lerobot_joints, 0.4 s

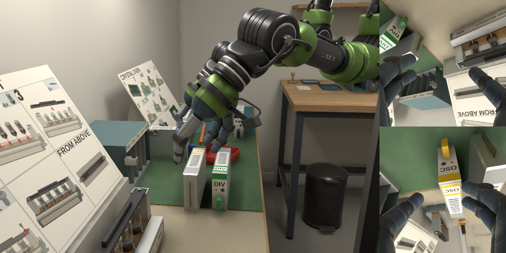R joints -42 10 82 -19 -47 -115, 494 171 984, 5 46 -89, -99 11 0, 49, tips 0 -34 145, 12 32 146, -12 33 147. L joints 42 -6 113 11 -62 -159, 449 452 1058, 35 -24 -91, 57 82 0, 69, tips 0 44 146, 12 -43 147, -12 -43 147. Torso joints 833. Base. Camera 364 1003 1286, 16 -94 -31, -99 -17 -2
{"right_j1.pos": -41.9, "right_j2.pos": 9.7, "right_j3.pos": 81.8, "right_j4.pos": -19.2, "right_j5.pos": -47.4, "right_j6.pos": -114.6, "right_grip.pos": 39, "right_thumb_x.pos": 0.0, "right_thumb_y.pos": -34.0, "right_thumb_z.pos": 145.4, "right_index_x.pos": 11.5, "right_index_y.pos": 32.5, "right_index_z.pos": 146.2, "right_middle_x.pos": -11.5, "right_middle_y.pos": 32.7, "right_middle_z.pos": 146.8, "left_j1.pos": 42.1, "left_j2.pos": -6.1, "left_j3.pos": 113.0, "left_j4.pos": 11.1, "left_j5.pos": -62.1, "left_j6.pos": -159.0, "left_grip.pos": 55, "left_thumb_x.pos": 0.0, "left_thumb_y.pos": 43.7, "left_thumb_z.pos": 145.8, "left_index_x.pos": 11.5, "left_index_y.pos": -42.6, "left_index_z.pos": 146.6, "left_middle_x.pos": -11.5, "left_middle_y.pos": -42.6, "left_middle_z.pos": 146.6, "t1.pos": 833.1, "forward.pos": 0.0, "left.pos": 0.0, "turn_left.pos": 0.0}

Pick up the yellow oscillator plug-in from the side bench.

{"right_j1.pos": -41.3, "right_j2.pos": 10.7, "right_j3.pos": 80.6, "right_j4.pos": -12.6, "right_j5.pos": -45.3, "right_j6.pos": -124.0, "right_grip.pos": 39, "right_thumb_x.pos": 0.0, "right_thumb_y.pos": -33.9, "right_thumb_z.pos": 145.4, "right_index_x.pos": 11.5, "right_index_y.pos": 32.6, "right_index_z.pos": 146.2, "right_middle_x.pos": -11.5, "right_middle_y.pos": 32.8, "right_middle_z.pos": 146.8, "left_j1.pos": 42.1, "left_j2.pos": -6.1, "left_j3.pos": 113.0, "left_j4.pos": 11.1, "left_j5.pos": -62.1, "left_j6.pos": -159.0, "left_grip.pos": 55, "left_thumb_x.pos": 0.0, "left_thumb_y.pos": 43.9, "left_thumb_z.pos": 146.0, "left_index_x.pos": 11.5, "left_index_y.pos": -42.9, "left_index_z.pos": 146.6, "left_middle_x.pos": -11.5, "left_middle_y.pos": -42.9, "left_middle_z.pos": 146.6, "t1.pos": 833.1, "forward.pos": 0.0, "left.pos": 0.1, "turn_left.pos": 0.0}
